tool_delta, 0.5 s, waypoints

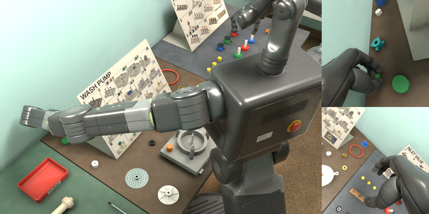R 345 786 1189, 0 100 -1, -90 1 44, 62, tips 15 8 124, 24 85 125, 6 85 125, -9 40 66, -21 39 59. L -411 1091 902, 1 100 -1, -22 0 -98, 10, tips 15 -33 125, 24 -57 126, 6 -59 126, -10 -40 66, -21 -39 59. Base. Camera 1927, 0 72 69, 100 -1 0

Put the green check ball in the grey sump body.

R500500500500500500499t500500500i500500500m500500500r500500500l500500500 L500499493500501500490t501487496i499505497m500506496r500500496l501500496 B500500500
